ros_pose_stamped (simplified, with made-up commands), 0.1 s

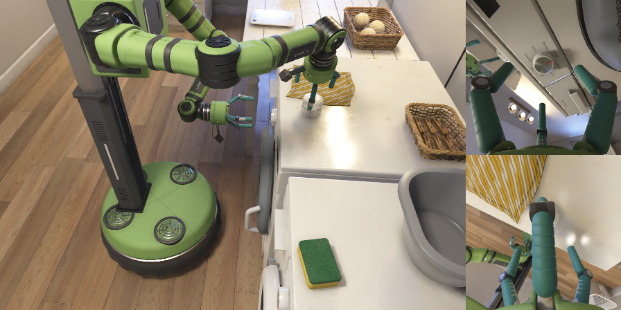R 593 -93 944, 3 34 -94, 78 -60 -19, 102. L 423 -5 777, 100 0 0, 0 11 -99, 102. Camera 430 -938 1528, -6 70 -72, 100 8 0
right_pose: {position: {x: 0.5932, y: -0.0933, z: 0.9444}, orientation: {x: -0.890, y: -0.423, z: -0.086, w: 0.148}}
right_gripper: {position: 0.1016}
left_pose: {position: {x: 0.4229, y: -0.0053, z: 0.7768}, orientation: {x: -0.472, y: 0.528, z: -0.471, w: 0.527}}
left_gripper: {position: 0.1019}

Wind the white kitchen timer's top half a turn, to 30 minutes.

right_pose: {position: {x: 0.6007, y: -0.0767, z: 0.9455}, orientation: {x: -0.855, y: -0.518, z: -0.016, w: 0.033}}
right_gripper: {position: 0.1020}
left_pose: {position: {x: 0.4227, y: -0.0055, z: 0.7775}, orientation: {x: -0.472, y: 0.527, z: -0.471, w: 0.527}}
left_gripper: {position: 0.1020}
